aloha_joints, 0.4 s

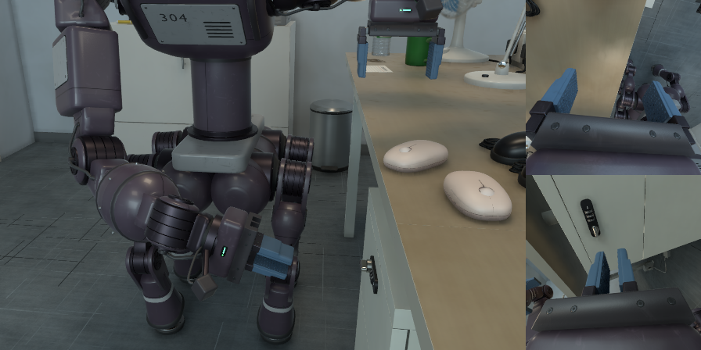R joints 73 6 -27 76 73 -51 22, 676 223 591, 1 95 -30, 0 -30 -95, 15. L joints -21 94 73 137 97 -88 48, 529 382 855, 0 0 -100, 0 -100 0, 94. Torso joints 12. Camera 1290 270 969, -92 -12 -36, -12 99 0
[-0.366, 1.643, 1.282, 2.386, 1.701, -1.532, 0.830, 1.00, 1.274, 0.097, -0.468, 1.319, 1.266, -0.886, 0.385, 0.16, 0.012]

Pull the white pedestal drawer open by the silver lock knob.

[-0.367, 1.644, 1.282, 2.386, 1.701, -1.531, 0.830, 1.00, 1.310, -0.066, -0.344, 1.054, 1.579, -0.869, -0.057, 0.16, 0.012]
